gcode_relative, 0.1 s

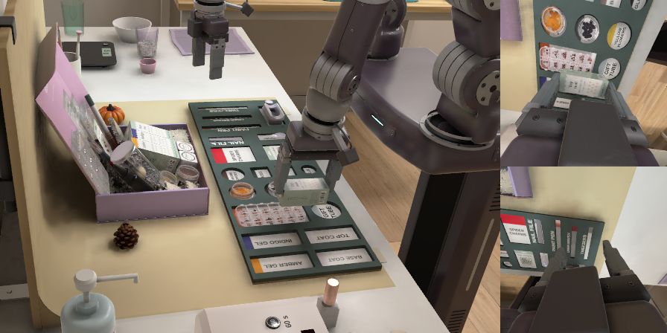R 416 -271 129, -1 0 -100, 30 -95 -1, 71. L 324 167 91, 4 -15 -99, -100 1 -4, 84. Base. Camera 694 1006 674, -26 -81 -52, -96 25 9

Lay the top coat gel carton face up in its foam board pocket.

T1 G91 G1 X-0.1 Y0.4 Z0.2
T2 G91 G1 X-11.7 Y13.3 Z-5.8 A0.2 B0.3 C-0.1 S82.1
